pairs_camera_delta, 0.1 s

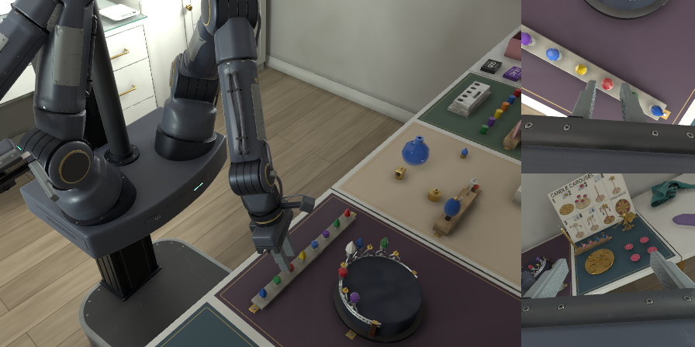R -384 66 705, 62 72 -30, -78 57 -25, 110. L 57 181 950, 33 78 53, -31 62 -72, 31. Base. Camera 809, 0 -76 -65

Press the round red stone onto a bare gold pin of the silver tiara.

R: position x=+0 y=+0 z=+0 rotation rx=-0.1 ry=+0.0 rz=+0.0 | L: position x=+6 y=+16 z=+12 rotation rx=-0.1 ry=+0.0 rz=+0.0 | base forward=+0 left=+0 turn_left=+0.0
